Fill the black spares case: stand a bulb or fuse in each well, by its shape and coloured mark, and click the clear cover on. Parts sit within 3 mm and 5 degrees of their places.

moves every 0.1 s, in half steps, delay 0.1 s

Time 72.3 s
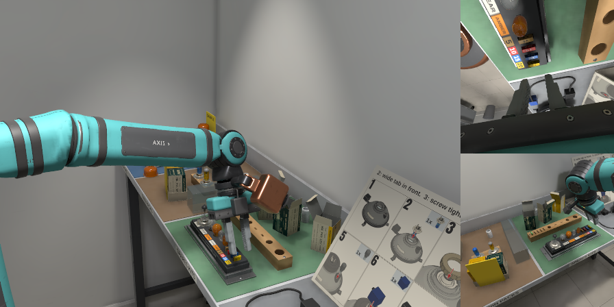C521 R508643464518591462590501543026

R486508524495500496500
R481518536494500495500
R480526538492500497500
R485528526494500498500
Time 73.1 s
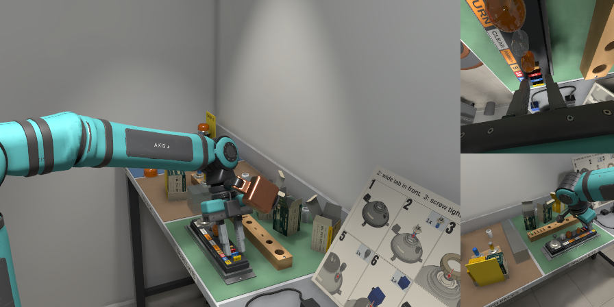C521 R505648470520588457590500543026

hold
hold
R498498499500500500488
hold
hold
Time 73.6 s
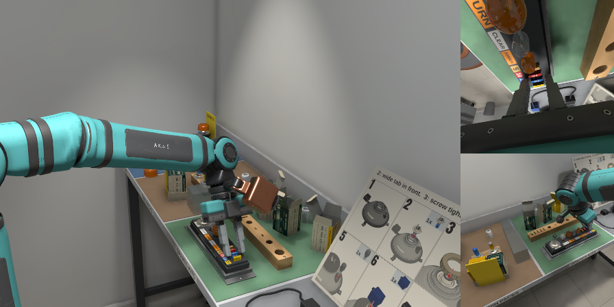C521 R504648470520588457590500543018

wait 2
R498492499
R498484499503500500500
R500480497512500504500
R501478496521500509500
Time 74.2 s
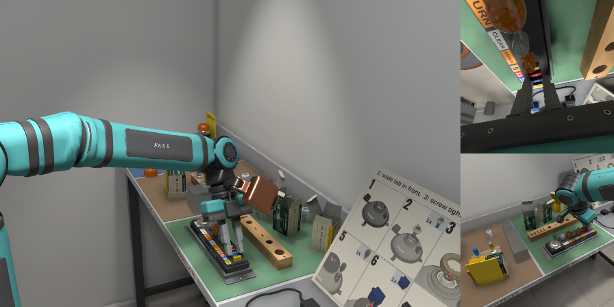C521 R504647470520589458590500543018

R501484496521500509500
hold
hold
hold
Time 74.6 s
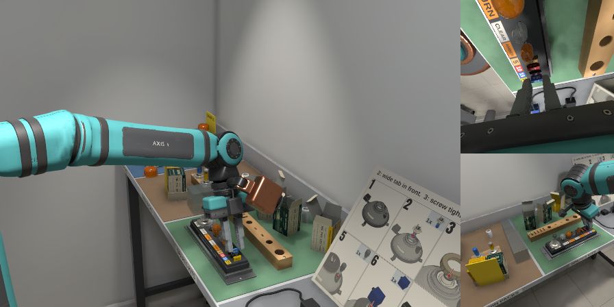C521 R505645470516593466590500543018

hold
R498510496
R498520496
R498522499
hold
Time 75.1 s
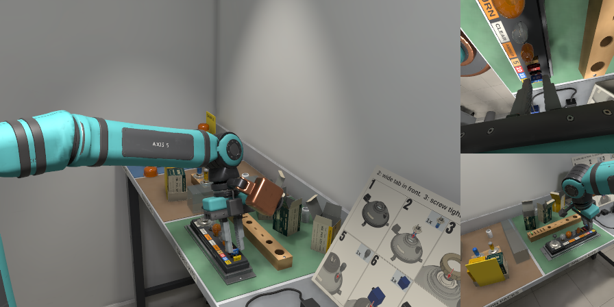C521 R505647470516593466590500543018

hold
hold
hold
R500498497500500500510
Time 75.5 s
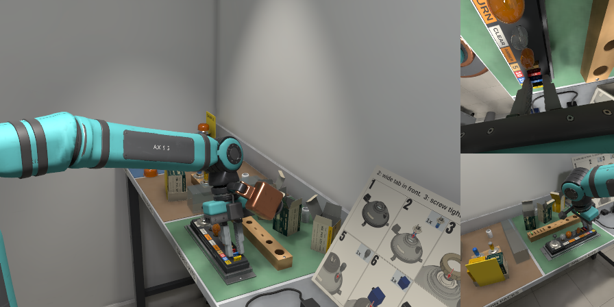C521 R505649470516593466590500543018

R500498497500500500508
hold
hold
R497494498
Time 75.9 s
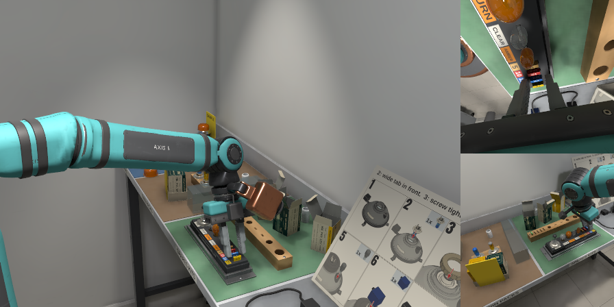C521 R505649470516593466590500543026

R499480494498500499500
R502464488497500498500
R511460473492500497500
R518466458491500495500
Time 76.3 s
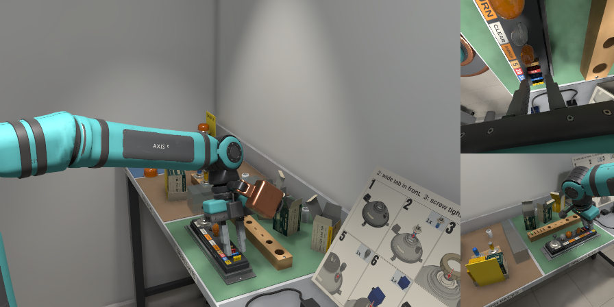C521 R505646469517592466590500543026

R517480460
hold
hold
hold
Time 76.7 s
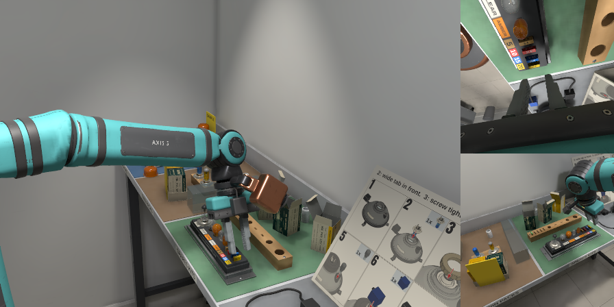C521 R507643464518591462590500543026

R500498497
hold
R498500499
R493512509496500499500
R488524521492500497500
R488532521
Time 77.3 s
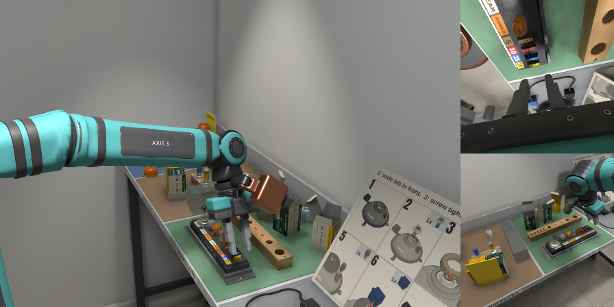C521 R507644464518590461590500543026

R490530515494500498500
R496520505
hold
hold
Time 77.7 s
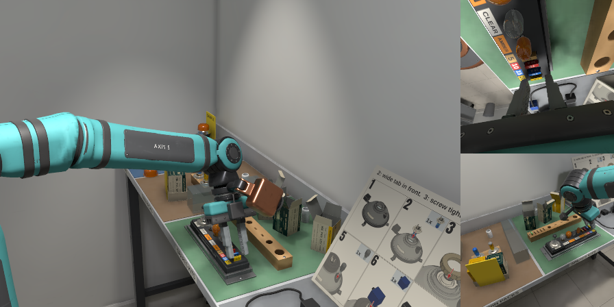C521 R506648467519589458590500543026

hold
hold
R497498498500500500488
hold
R498498499
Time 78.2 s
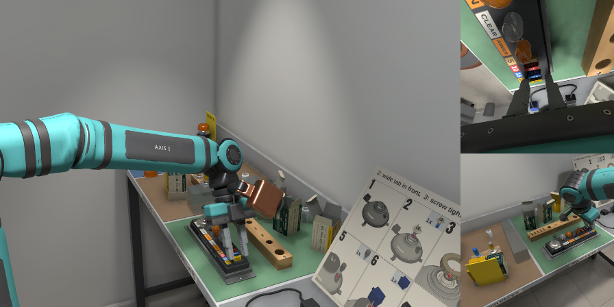C521 R506648467519589458590501543019

hold
R498494499
R498488499
R498482499506500502500
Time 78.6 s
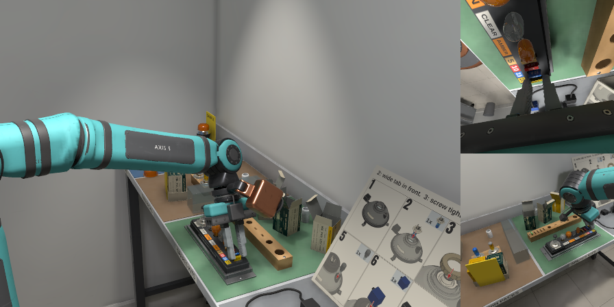C521 R506648467519589458590501543018

R500480497513500506500
R501482496518500506500
hold
hold
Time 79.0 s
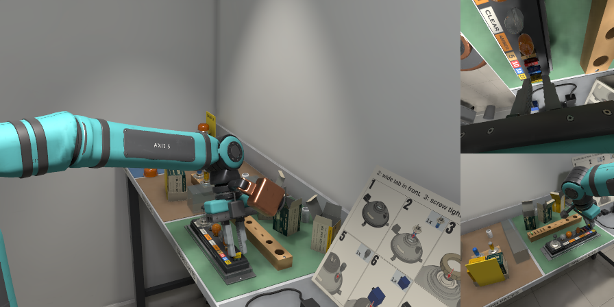C521 R506646466517592465590500543018

hold
hold
hold
R498510499
